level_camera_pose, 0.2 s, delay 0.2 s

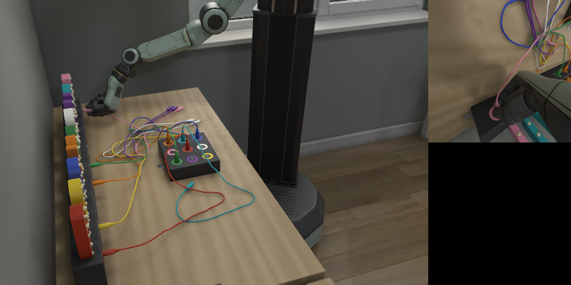R -488 781 1483, -92 40 3, 26 64 -72, 0, tips 20 45 148, 22 71 151, 8 54 76, -14 52 67. Base. Camera 840, 0 53 85, 100 1 0
R378695621408540503526564428000t500500500i500500500m500500500r500500500 B500500500

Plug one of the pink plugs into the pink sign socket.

R376694621408540503525565428000t501528488i505469486m500500501r500499501
